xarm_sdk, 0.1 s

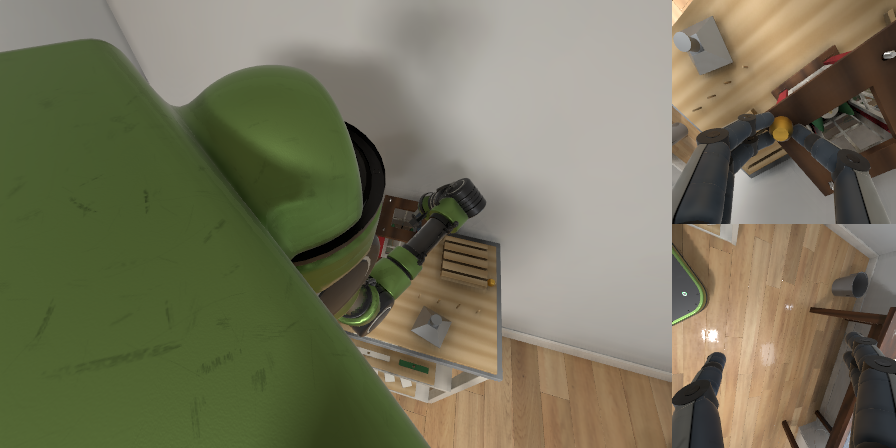R 340 -316 110, 40 -15 -90, 85 -31 43, 126, tips 0 -75 146, 12 74 147, -12 74 147. L 505 448 212, 0 -4 -100, -17 98 -4, 17, tips 0 16 145, 12 -19 146, -12 -16 146. Base. Head 68 55. Camera 62 68 998, 22 54 -82, 93 -38 0
right.set_servo_cartesian([339.8, -316.5, 110.4, 154.8, 0.0, 69.9])
right.set_gripper_position(850)
right.move_thumb(0.0, -74.9, 145.6)
right.move_index(11.5, 73.7, 146.7)
right.move_middle(-11.5, 73.7, 146.7)
left.set_servo_cartesian([505.4, 447.8, 212.1, -177.4, -0.2, -170.0])
left.set_gripper_position(114)
left.move_thumb(0.0, 16.3, 144.8)
left.move_index(11.5, -19.1, 146.4)
left.move_middle(-11.5, -16.4, 145.8)
base.move(0.0, 0.0, 0.0)
head.move(67.7, 54.6)

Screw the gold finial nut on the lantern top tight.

right.set_servo_cartesian([339.7, -316.3, 110.5, 154.8, -0.1, 69.9])
right.move_index(11.5, 73.6, 146.8)
right.move_middle(-11.5, 73.6, 146.8)
left.set_servo_cartesian([507.5, 449.0, 213.3, -177.9, -0.1, -208.5])
left.set_gripper_position(16)
left.move_thumb(0.0, 9.9, 142.6)
left.move_index(11.5, -13.1, 144.5)
left.move_middle(-11.5, -12.2, 144.1)
base.move(-0.2, 0.1, 0.0)
